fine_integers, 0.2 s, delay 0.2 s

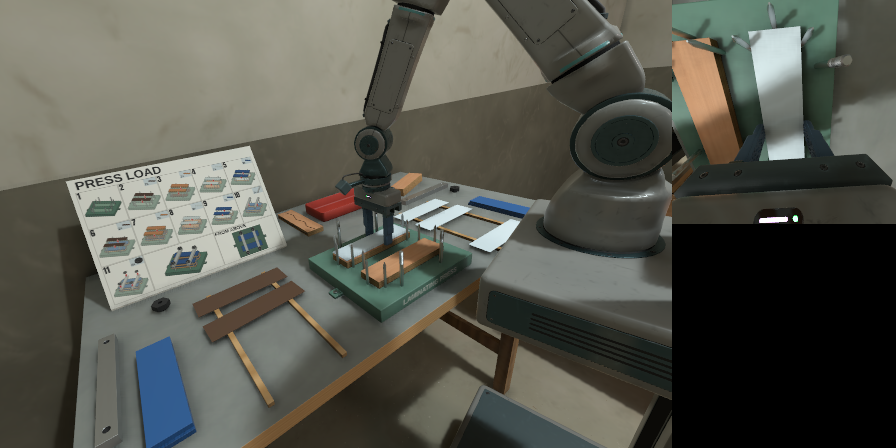R 449 66 58, 0 0 -100, 98 -22 0, 54. Base. Camera 61 612 404, 63 -65 -42, -75 -66 -10
44934,6570,5783,-24464,-19633,6,5407,0,0,0

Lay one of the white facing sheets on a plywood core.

44930,6580,5766,-24475,-19620,-2,6533,11,0,-2
